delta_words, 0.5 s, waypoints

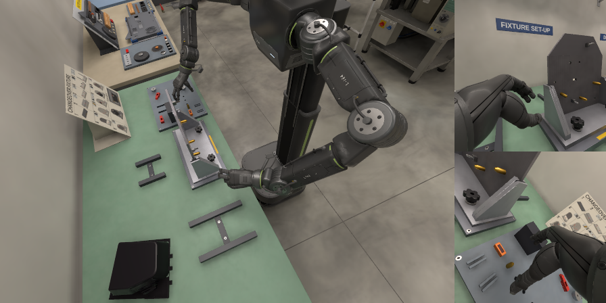R -300 713 871, 0 100 0, -74 0 -67, 81, tips 13 -10 103, 20 89 104, 4 87 106, -9 34 55, -18 33 50. L -73 668 378, -56 62 55, 83 46 33, 30, tips 12 -18 104, 20 -61 106, 5 -61 106, -8 -34 56, -18 -33 50. Base. Camera 1701, -9 82 57, 99 11 0

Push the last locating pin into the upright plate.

R down 22 away 1 close 20t500513501i500484501m501487500r500500500l500500500 L right 0 tipaway 0 open 1t500500499r500500499l500500500 B500500500
